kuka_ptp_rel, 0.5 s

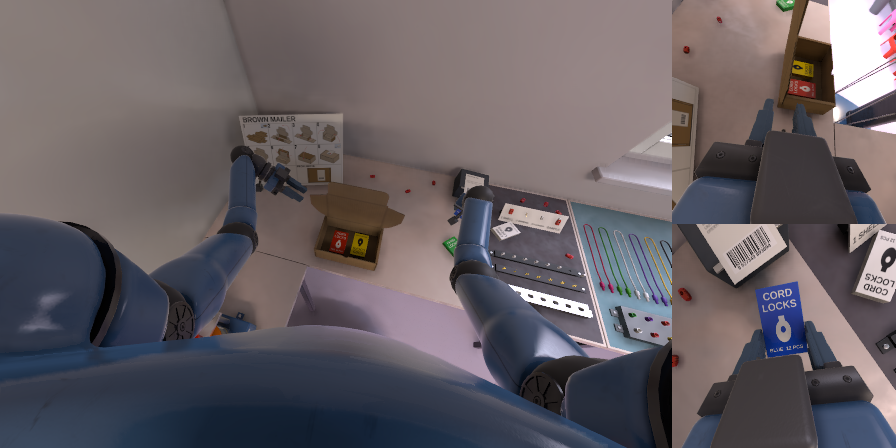R joints 15 33 53 -10 -59 21, 693 -416 68, 39 -26 -88, -55 -84 0, 57. L joints 20 35 57 53 -113 -102, 585 222 183, -9 -82 -57, -100 9 2, 30. Torso joints 692. Base. Camera 95 11 852, 50 8 -86, 17 -99 0

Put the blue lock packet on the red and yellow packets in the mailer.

R: PTP_REL {A1 0.05, A2 -0.32, A3 0.71, A4 0.07, A5 -0.33, A6 -0.12}
R: GRIP(56.4)
L: PTP_REL {A1 0.01, A2 -0.03, A3 -0.12, A4 -0.05, A5 0.10, A6 -0.16}
